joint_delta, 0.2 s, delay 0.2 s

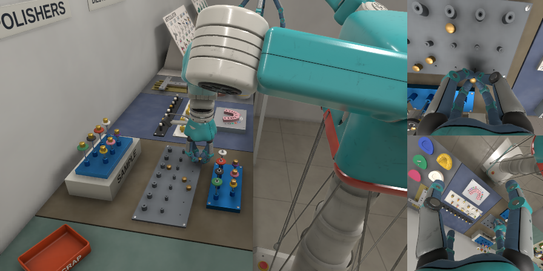R joints 113 73 -75 115 123 -97 -21, 355 -223 1182, 0 0 -100, 0 100 0, 126, tips 0 -73 123, 72 0 123, 0 72 123, -72 0 123. L joints 98 35 -106 96 -81 58 42, 442 97 878, 1 0 -100, 83 -56 1, 9, tips 0 7 122, 11 0 123, 0 -15 123, -9 0 123. Torso joints 454. Camera 293 676 1341, 20 -81 -55, -96 -26 4

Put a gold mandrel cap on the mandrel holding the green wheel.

R500500500501500500500500 L568562527550568548465491t500497499i496500498m500505498r505500497
